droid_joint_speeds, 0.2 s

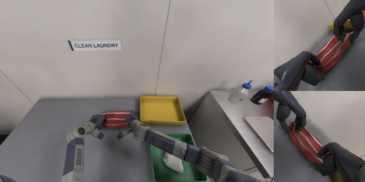R joints 22 34 -88 80 -8 -46 58, 504 55 18, 23 10 -97, 89 38 25, 20, tips 16 32 123, 21 66 125, 4 68 125, -13 64 121, -27 66 110. L joints 78 0 -62 92 34 -51 -45, 498 225 18, 24 -7 -97, -93 28 -25, 24, tips 16 -29 123, 21 -67 125, 4 -70 125, -13 -66 122, -27 -67 109. Torso joints 642. Base. Head 0 44. Camera 112 0 707, 72 0 -69, 0 -100 0

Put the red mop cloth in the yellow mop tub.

[0.09, -0.07, -0.03, 0.03, -0.17, 0.08, 0.05, 0.95, -0.001, 0.029, -0.007, 0.000, -0.014, -0.005, 0.000, -0.012, 0.000, 0.000, -0.008, 0.006, -0.001, -0.009, 0.000, 0.05, -0.10, 0.08, 0.01, 0.14, 0.02, -0.25, 0.90, 0.001, -0.016, -0.005, 0.000, 0.014, -0.005, 0.000, 0.010, 0.000, 0.000, 0.009, 0.000, 0.000, 0.000, 0.000, 0.001, 0.000, 0.000, 0.00, 0.00, 0.00]
